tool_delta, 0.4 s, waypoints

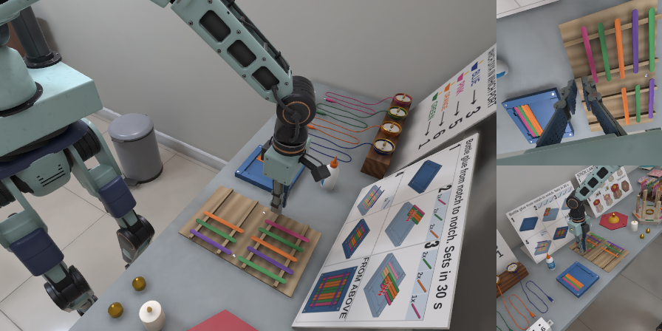R 92 550 447, 1 100 2, -51 2 -86, 14. Base. Camera 606, 2 69 72, 100 -3 0

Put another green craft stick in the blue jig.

R535562507496500500500 B500500500
